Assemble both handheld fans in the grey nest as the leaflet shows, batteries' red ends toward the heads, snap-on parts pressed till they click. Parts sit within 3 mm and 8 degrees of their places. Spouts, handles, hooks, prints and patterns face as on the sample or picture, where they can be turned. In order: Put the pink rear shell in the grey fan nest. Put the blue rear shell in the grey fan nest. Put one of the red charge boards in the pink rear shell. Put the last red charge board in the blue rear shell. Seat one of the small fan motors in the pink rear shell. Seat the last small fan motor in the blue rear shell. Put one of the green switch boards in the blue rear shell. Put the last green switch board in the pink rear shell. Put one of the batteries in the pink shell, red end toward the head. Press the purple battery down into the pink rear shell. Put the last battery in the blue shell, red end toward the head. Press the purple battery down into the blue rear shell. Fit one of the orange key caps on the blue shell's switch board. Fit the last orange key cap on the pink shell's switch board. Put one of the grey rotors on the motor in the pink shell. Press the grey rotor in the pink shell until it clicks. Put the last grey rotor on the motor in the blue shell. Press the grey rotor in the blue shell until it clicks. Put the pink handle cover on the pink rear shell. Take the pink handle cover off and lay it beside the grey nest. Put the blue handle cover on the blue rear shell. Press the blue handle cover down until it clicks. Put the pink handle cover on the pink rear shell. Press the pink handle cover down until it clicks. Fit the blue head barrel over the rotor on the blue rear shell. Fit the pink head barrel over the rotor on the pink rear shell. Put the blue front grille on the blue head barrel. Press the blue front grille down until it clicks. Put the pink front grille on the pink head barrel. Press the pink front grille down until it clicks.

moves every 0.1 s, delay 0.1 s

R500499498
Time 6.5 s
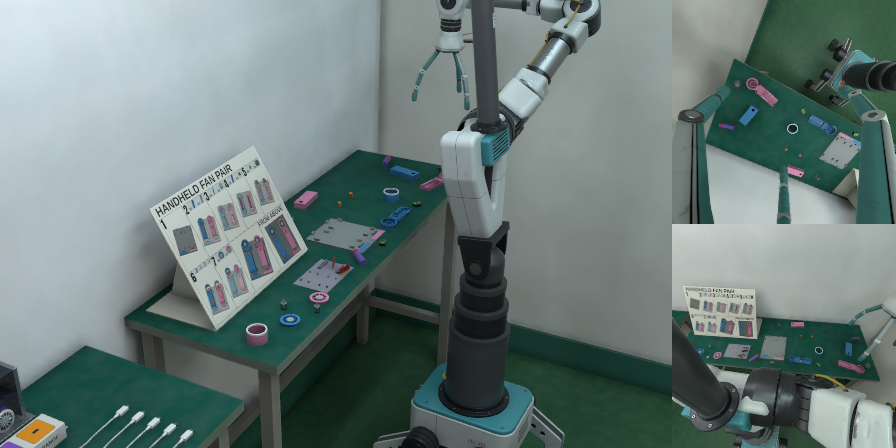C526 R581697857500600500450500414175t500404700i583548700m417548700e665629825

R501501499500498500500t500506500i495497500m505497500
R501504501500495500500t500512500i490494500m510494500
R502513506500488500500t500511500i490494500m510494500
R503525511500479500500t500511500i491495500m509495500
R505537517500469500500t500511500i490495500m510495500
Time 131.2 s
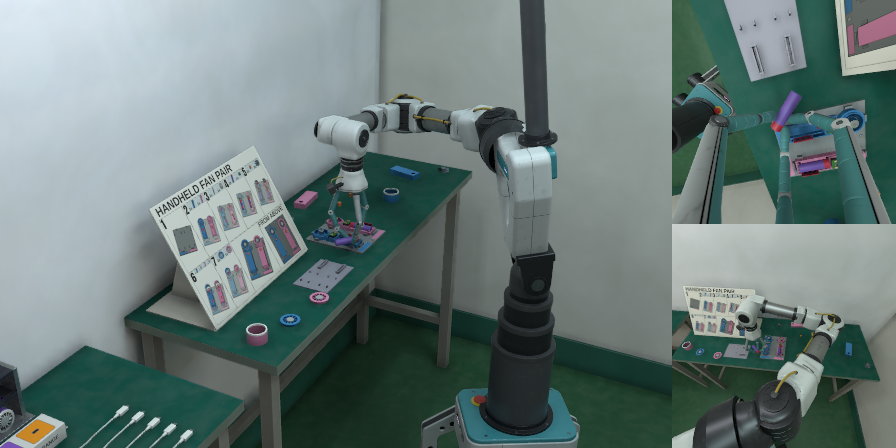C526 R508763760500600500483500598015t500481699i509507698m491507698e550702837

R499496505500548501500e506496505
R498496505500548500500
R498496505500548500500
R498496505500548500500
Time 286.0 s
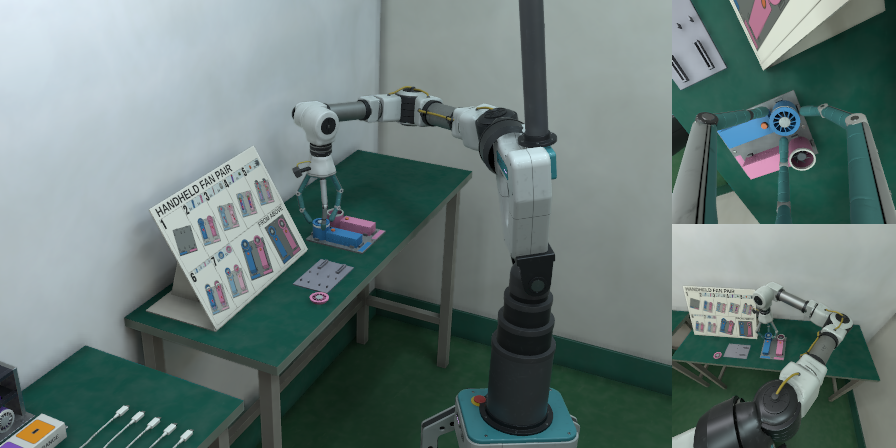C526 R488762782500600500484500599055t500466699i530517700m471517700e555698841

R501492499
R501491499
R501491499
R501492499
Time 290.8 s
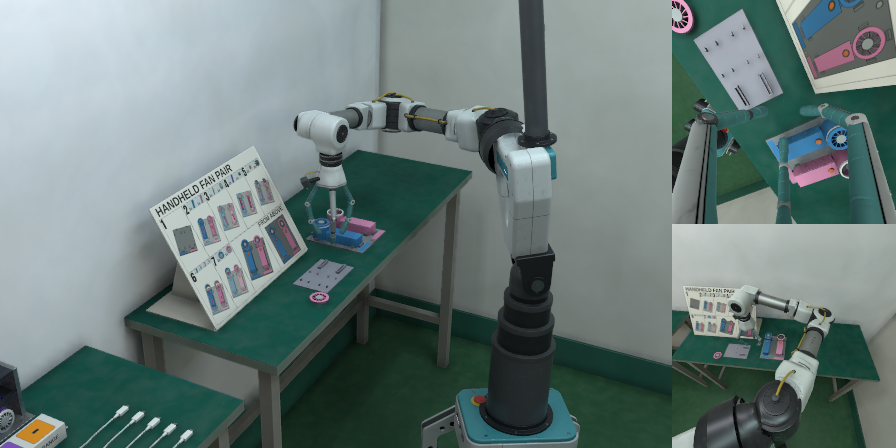C526 R495759750500600500491500600056t500465700i530517700m470517700e535700825

R501508431499504500500
R497508431499504500500
R493508431499504500500
R490508432500504500500
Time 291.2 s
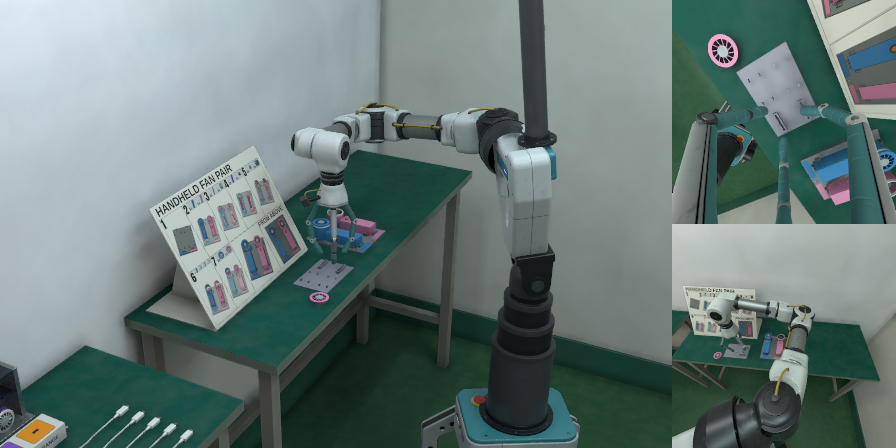C526 R495762728500600500495500600056t500465699i530517700m470517700e522703808

R487508434500504500500
R486508439500504501500
R485507446
R488505460499502501500
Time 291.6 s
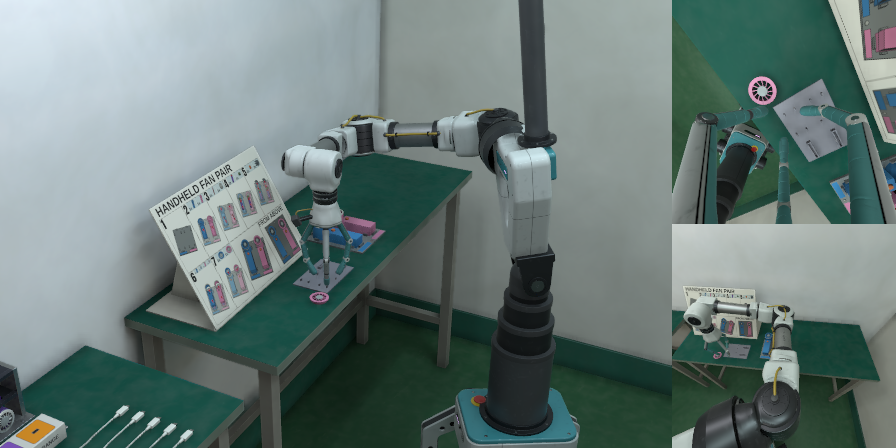C526 R490765707501600501500499600056t500465700i530517700m470517700e513705789

R492503473
R496503486
R499503493
R500503497
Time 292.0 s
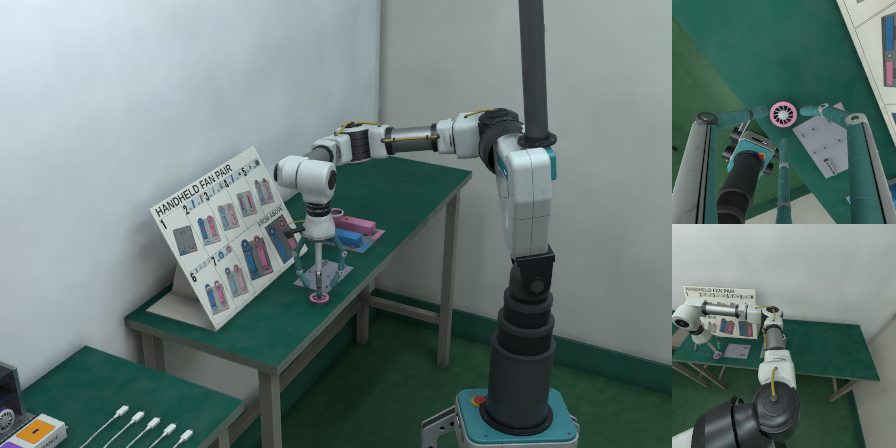C526 R487767698500600500501500600056t500465700i530517700m470517700e511705783

hold
R501501499
hold
hold
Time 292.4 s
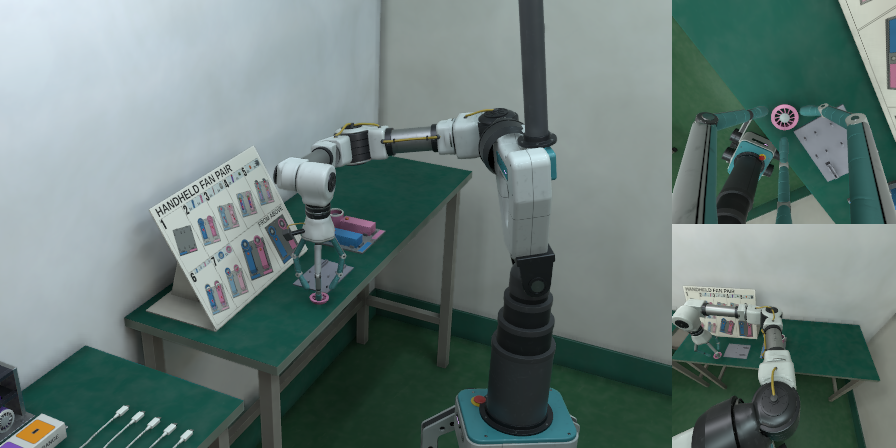C526 R487768698500600500501500600056t500465699i530517700m470517700e511705783

hold
R501501499
R501504500
R501509500
R501512500
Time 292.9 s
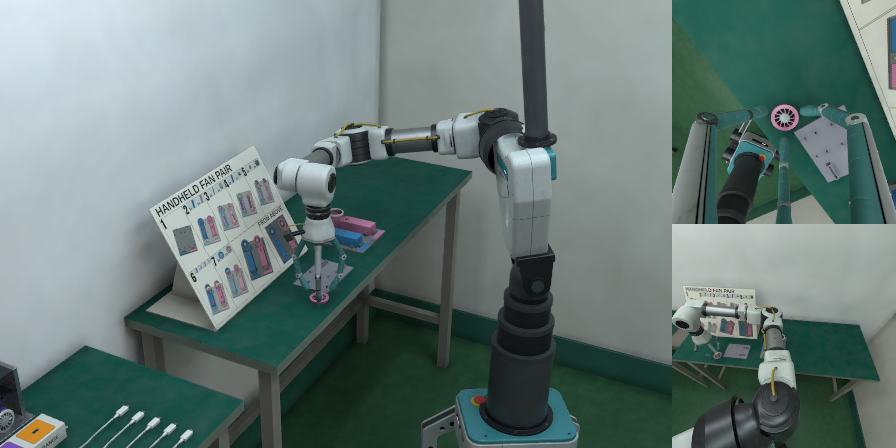C526 R487769698500600500501500600056t500465700i530517700m470517700e512706783

R501512500
R501509500
R501505500
hold
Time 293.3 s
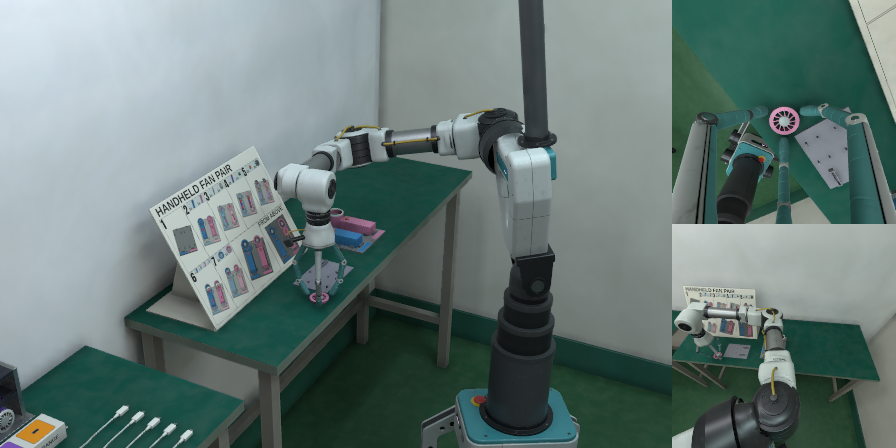C526 R487773698500600500501500600056t500465700i530517700m470517700e512708784

hold
Rt500503500i497499500m503498500
Rt500505500i495497500m505497500
Rt500505500
Rt500505500i496497500m505497500
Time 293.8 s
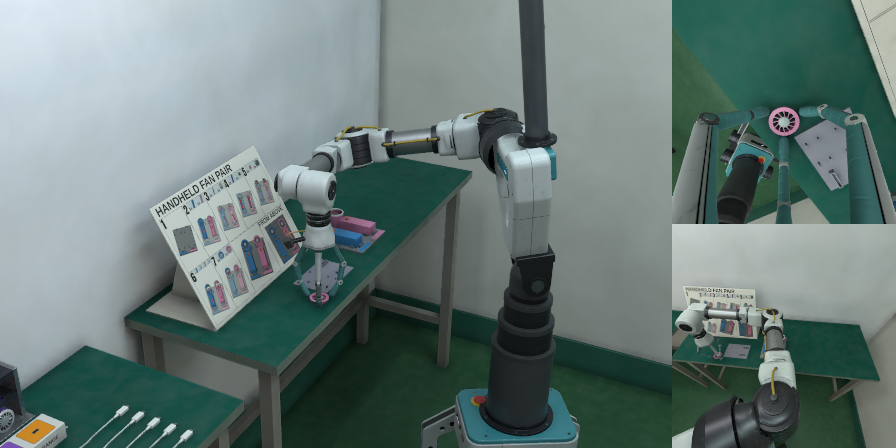C526 R487773699500600500501500600049t500469700i527515700m473515700e512708784

Rt500505500i495497500m505497500
Rt500501500i499500500m505497500
Rt500504499i494496498m507496498
Rt500510497i487492496m513493496
Rt500515496i481489494m518490494
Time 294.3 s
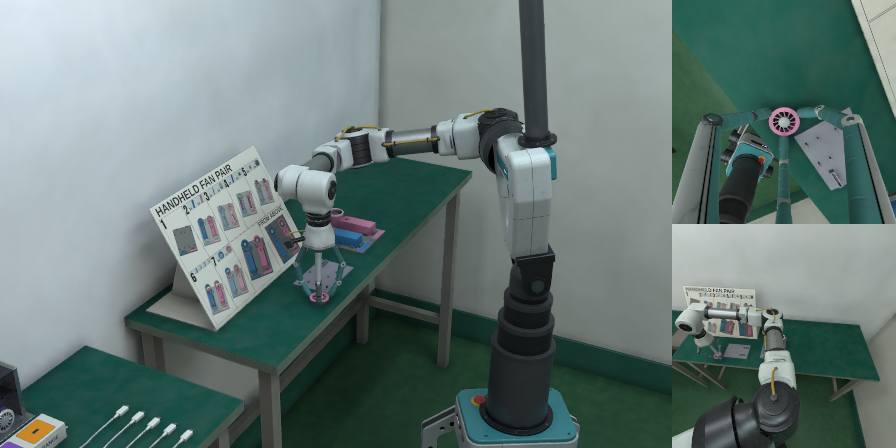C526 R487773699500600500501500600043t500473699i525514699m476514700e512708784

hold
hold
R501494499
R501489500i481490494
R501482504
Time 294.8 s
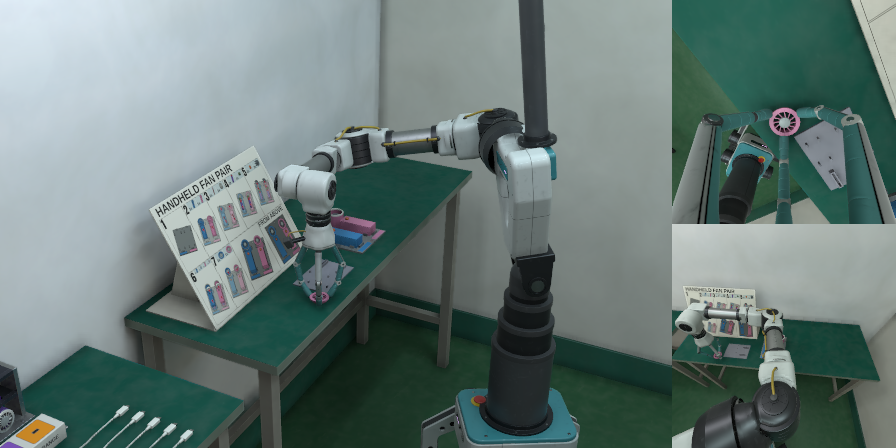C526 R487772698500600500501500600042t500474699i524514699m476514699e512707784

R502480511
R503481525501499500500
R505485538501498500500
R506488550500497500500
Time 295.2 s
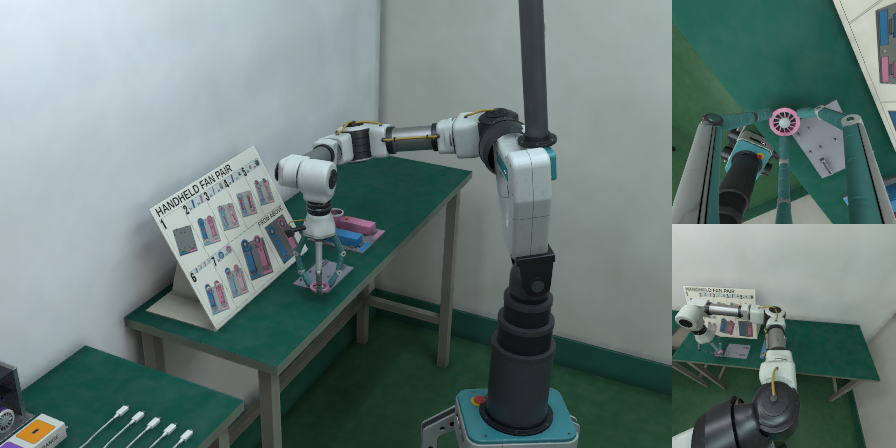C526 R488766705500600500500500600042t500474699i524514699m476514700e513705790

R507489559500496500500
R508489564500495500500
R508488565501495499500
R508488565501495499500
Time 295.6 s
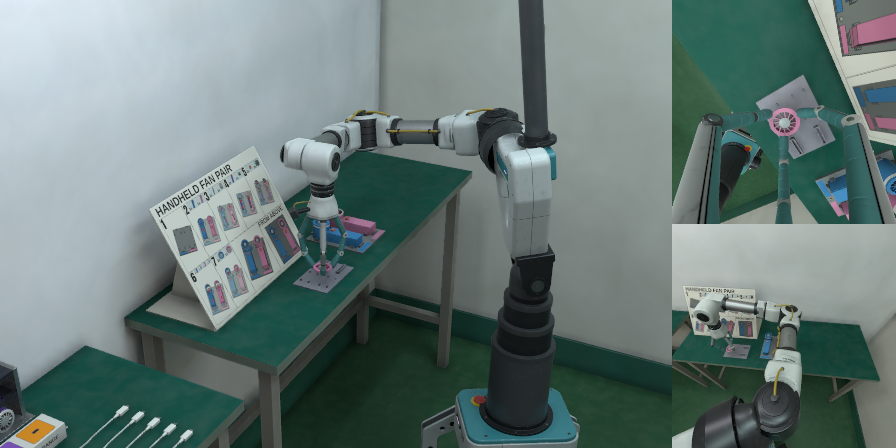C526 R490763725500600500495500600042t500474699i524514699m476514700e522703808

R507488565501496500500
R508488565500496500500
R508489566500496500500
R507489566501496499500
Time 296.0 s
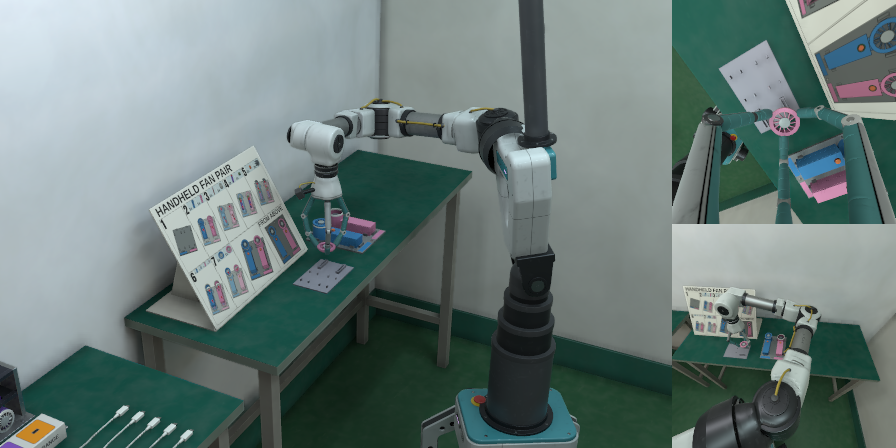C526 R492759747500600499491501600042t500474699i524514699m476514700e534700824

R507488566501495500500
R507488565501495500500
R508488565501495500500
R508488565501496500500t500512497i481490494m519491494
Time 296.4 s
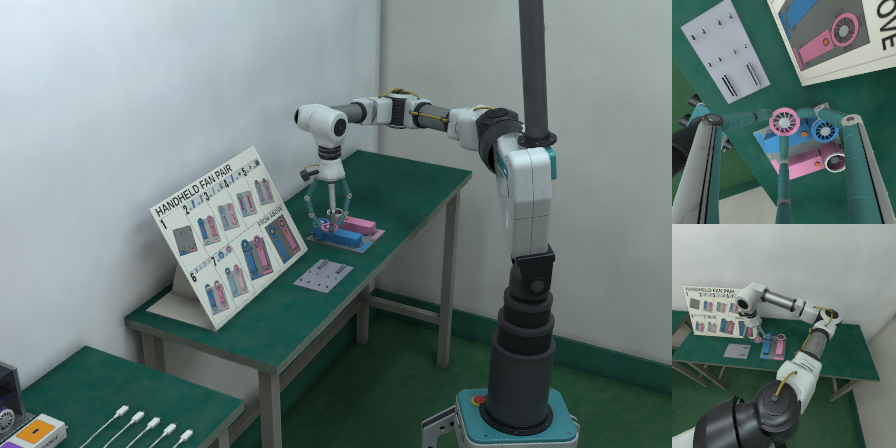C526 R494756769500600500485500599042t500474699i524514699m476514700e549697837

R507489565501496500500
R507491564501496500500e548488526
R507495560500496500500
R506503551500497500500
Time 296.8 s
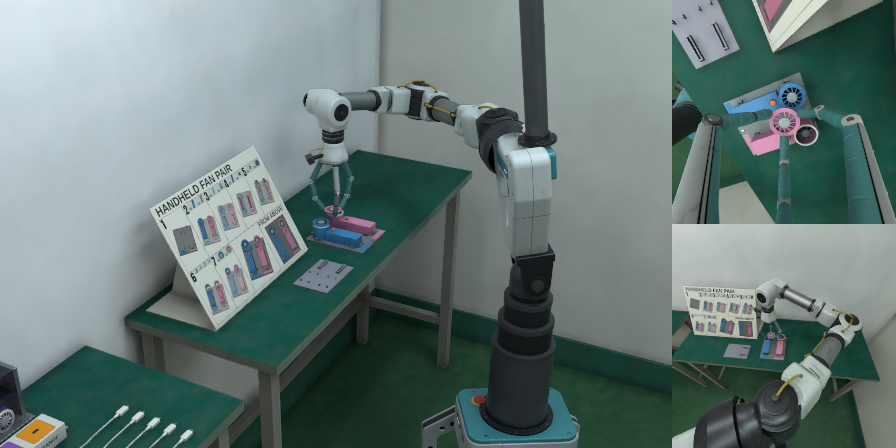C526 R497753790500600500481500598042t500474699i524514699m476514699e565694846

R505511539501497500500
R503514524501498500500
R502513512
R502508505
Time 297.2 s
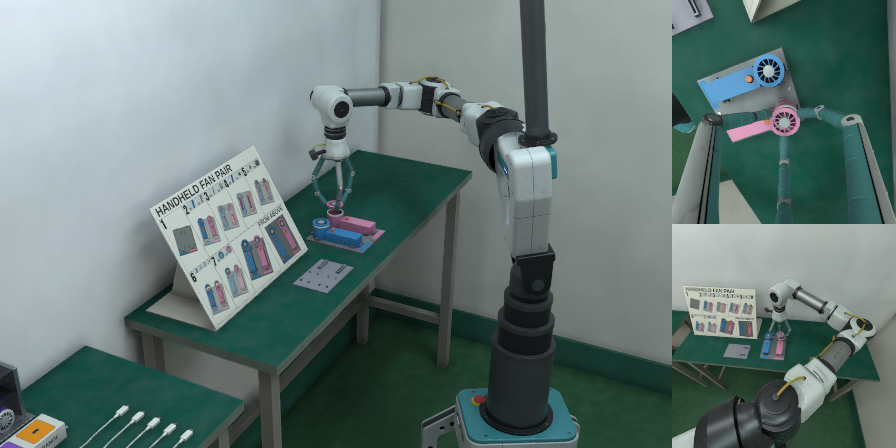C526 R498757800500600500478500598042t500474699i524514699m476514699e572693849

R501504501
R501502499
hold
hold
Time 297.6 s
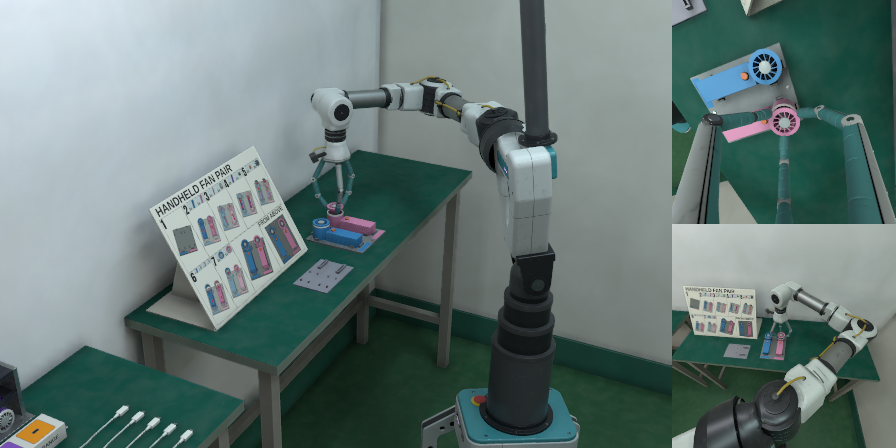C526 R498759801500600500478500598042t500474699i524514699m476514699e572693849

R501500499
hold
hold
Ri481491494m518490494
hold
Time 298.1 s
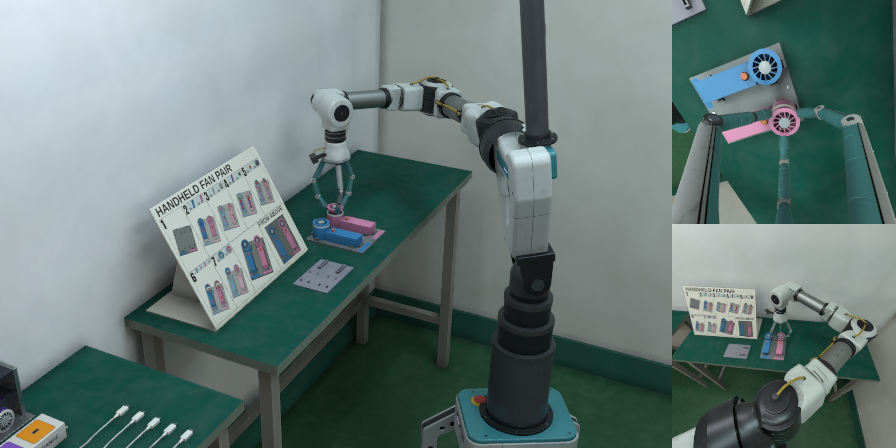C526 R498759801500600500478499598042t500474699i524514699m476514699e572693849

hold
R501500498
R501501498499499500500
R501503498
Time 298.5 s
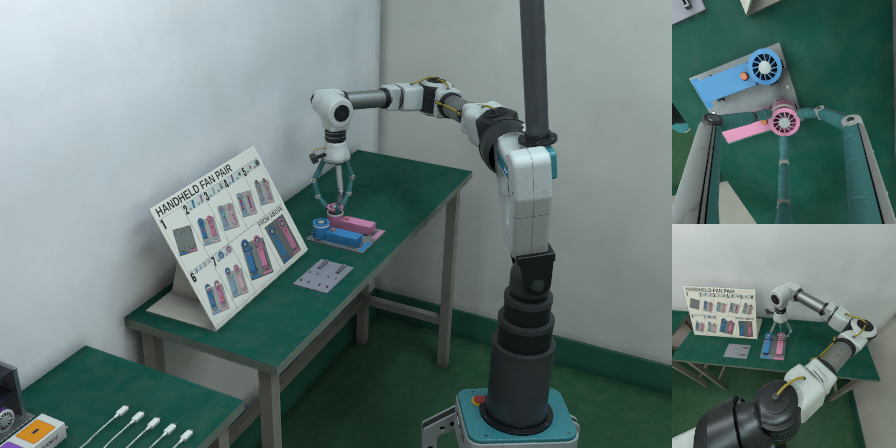C526 R498760801500600500478499598042t500474699i524514699m476514699e572693849

R500504499
R500505499500500500500
R500505499
hold
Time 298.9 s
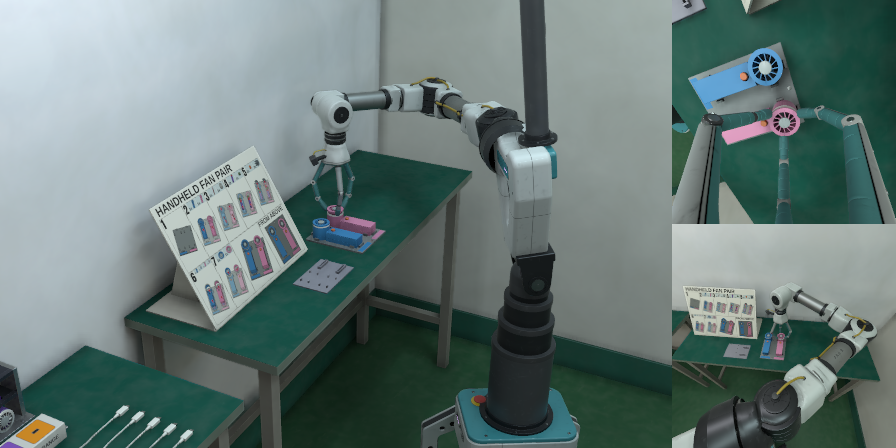C526 R498761801500600500477500597042t500474699i524514699m476514699e572694849

R501501499
hold
hold
Rt500506499i491495498m510495498
Rt500499500i500500501m500500501
